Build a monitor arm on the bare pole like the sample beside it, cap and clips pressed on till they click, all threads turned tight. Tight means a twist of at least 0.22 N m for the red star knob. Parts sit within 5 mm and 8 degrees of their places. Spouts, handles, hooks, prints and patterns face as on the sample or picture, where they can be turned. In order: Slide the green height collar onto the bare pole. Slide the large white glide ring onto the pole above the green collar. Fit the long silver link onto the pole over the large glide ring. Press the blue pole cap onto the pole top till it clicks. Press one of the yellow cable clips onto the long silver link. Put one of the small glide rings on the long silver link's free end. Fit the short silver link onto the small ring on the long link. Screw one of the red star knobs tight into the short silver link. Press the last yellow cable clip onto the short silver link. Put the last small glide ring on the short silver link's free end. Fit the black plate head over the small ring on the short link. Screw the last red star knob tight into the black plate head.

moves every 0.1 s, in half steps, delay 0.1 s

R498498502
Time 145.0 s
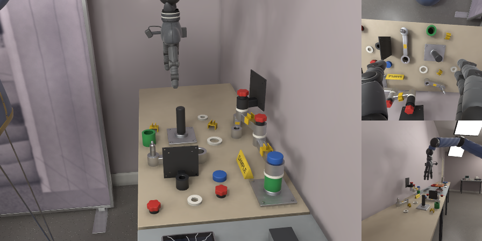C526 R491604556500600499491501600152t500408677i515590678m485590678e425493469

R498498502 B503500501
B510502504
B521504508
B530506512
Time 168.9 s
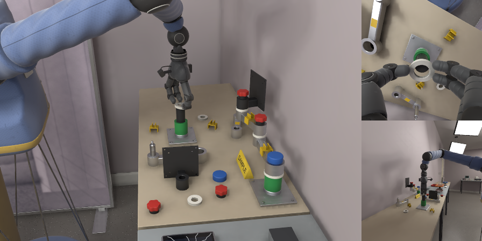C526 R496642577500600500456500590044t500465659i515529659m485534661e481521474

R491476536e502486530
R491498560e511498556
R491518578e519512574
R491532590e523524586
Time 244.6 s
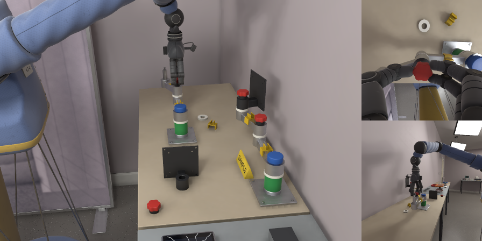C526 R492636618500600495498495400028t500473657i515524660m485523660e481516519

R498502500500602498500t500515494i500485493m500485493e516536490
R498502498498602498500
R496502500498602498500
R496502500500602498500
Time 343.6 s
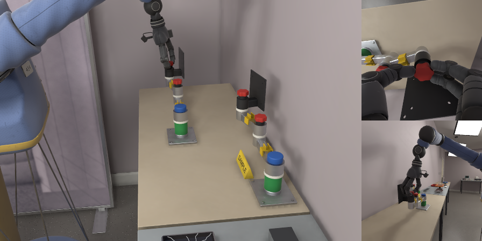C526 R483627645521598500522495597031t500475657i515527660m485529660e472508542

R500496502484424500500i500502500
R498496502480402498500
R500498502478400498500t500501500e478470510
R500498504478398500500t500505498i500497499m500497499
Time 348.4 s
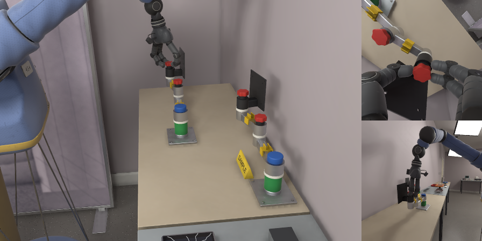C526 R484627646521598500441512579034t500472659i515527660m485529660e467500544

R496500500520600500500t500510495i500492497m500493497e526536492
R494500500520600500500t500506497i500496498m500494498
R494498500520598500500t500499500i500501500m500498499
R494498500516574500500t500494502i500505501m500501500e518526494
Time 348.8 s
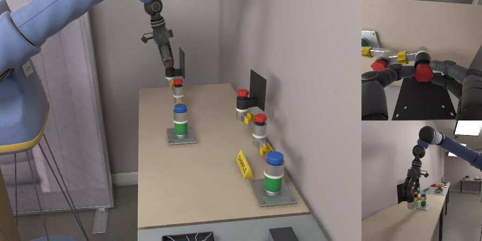C526 R484627645521598500508498600028t500476656i515524659m485529660e472507542

R496498500508536500500t500492502i500506501m500501500
Rt500493502i500506501
Rt500497501i500503501
hold
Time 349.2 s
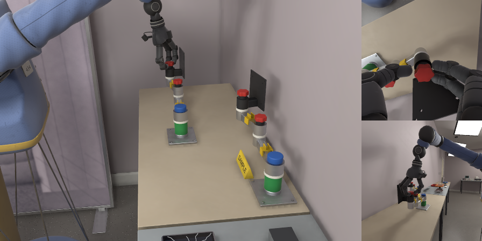C526 R483627645521598500532493594041t500468659i515530660m485532661e473508542

R498498500494474500500m500498499
R500498500486438500500i500499500
R500496500482412500500m500498499e482474508
R498496502480404500500m500498499
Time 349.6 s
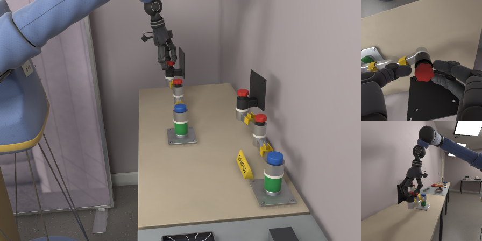C526 R484627645520598500512497599041t500468659i515531660m485531660e472507542

R498496502480402498500t500505500i500495500m500499500
R500498502478400498500t500504499i500497499m500497499e476472512
R502498500482418500500t500511495i500491496m500491497
R500496502498488500500t500517492i500487494m500485494
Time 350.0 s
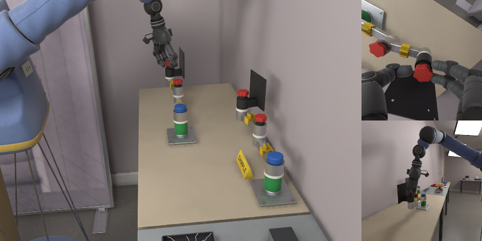C526 R484627645521598500438514577034t500472658i515527660m485529660e466499545

R500496500514560500500t500515492i500488494m500485494e518522492
R498496500520594500500t500512495i500492497m500487495
R496496500522602500500t500509496i500494498m500489496e526536492
R494496500522602500500t500503499i500497499m500494498
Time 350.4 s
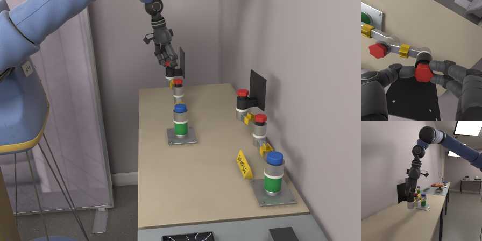C526 R484627645521598500473506596027t500476656i515524658m485528660e470504543

R494498500522602500500t500499501i500499499m500499499e524536492
R496498500512558500500t500497501i500501499m500500498
R498496498496480500500t500496502i500501499m500500498
R500496498484420500500
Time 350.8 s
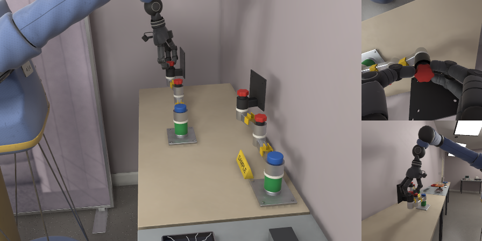C526 R484627645521598499524495597031t500475656i515526659m485531661e472507543

R500496500480398500500t500498500e480470504
R498498500478396500500t500500501i500501501
R498496502478398498500t500503500i500498500m500497499
R500498502482408500500t500508498i500494499m500493498e480472510
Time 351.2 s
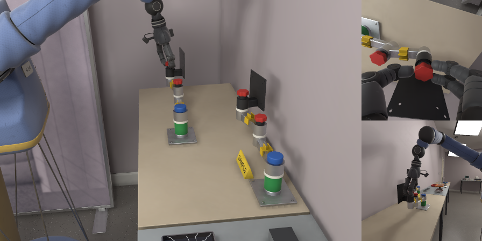C526 R484627645521598499455510589034t500473657i515528659m485530660e467501544

R500496502496472500500t500513495i500489496m500489496
R498498500510548500500t500513494
R496498500520592500500t500512495e526536492
R496498502522602500500t500509496i500494498m500491497
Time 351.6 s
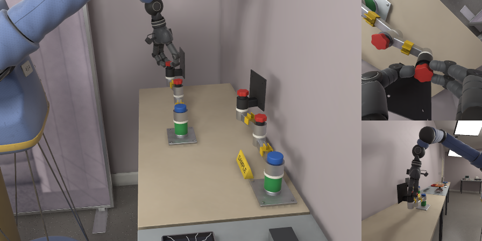C526 R485627645521598500453510588028t500476657i515524659m485529659e469502543

R494498502522602500500t500504499i500497499m500495499
R494498502520600500500t500499501i500499500m500499499e522536494
R494498500514570500500t500497501i500501499m500500498
R496498500500496500500t500496501i500501499m500501498
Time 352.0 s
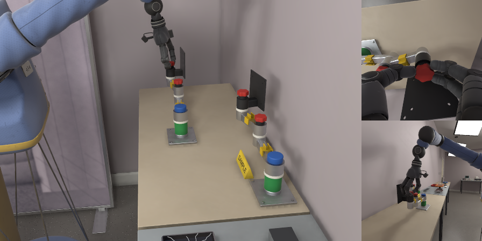C526 R484627645521598500522496597030t500477656i515526660m485531661e473508543

R500496500486430500500e488480502
R500496500480402500500
R498496502478398500500t500499502i500501501m500497501e478470510
R500498502480398498500t500502501i500499500m500498500
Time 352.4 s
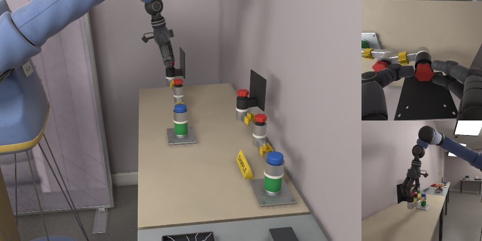C526 R484627645520598500476505597034t500473657i515527659m485532659e469503544

R500498504480402500500t500507498i500494498m500495498e478470510
R500498502492458500500t500513494i500490496m500491496
R498496502508536500500t500513494i500490496m500491497
R496496502518586500500i500493498m500491497e524534492
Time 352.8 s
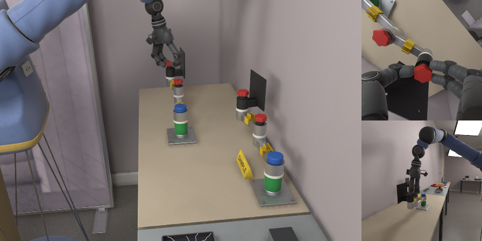C526 R485627645521598500436513576027t500476658i515523658m485529659e467500544

R496496502520602500500t500509496i500495499
R494496502522604500500t500505498i500497499m500494498e524536494
R494498502522604500500t500500501i500499499m500498499
R494498500518584500500t500497501i500500499m500500499
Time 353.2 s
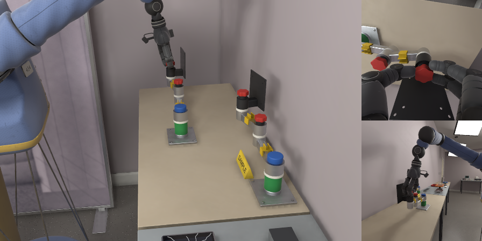C526 R484627645521598500503499600027t500478656i515524659m485531661e472507542

R496498500502512500500t500496501i500501499m500501498e504506500
R500496498488440498500t500496501i500501499
R500494500480404498500t500498500i500501499e480470506
R498496500478396500500t500499501i500502501m500499501
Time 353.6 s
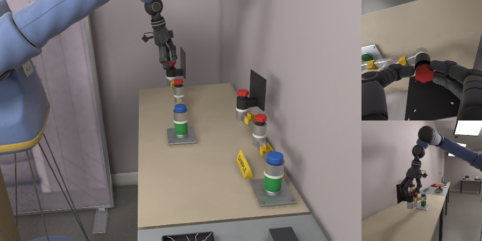C526 R484627645521598500499500600033t500474658i515526659m485533659e471505543

R500498502478398500500t500502500i500499501m500498500e478470510
R500498504480400500500t500508497i500495499m500494498
Rt500513494i500490496m500490496
R498498502504520500500t500514493i500490496m500490496e506510500
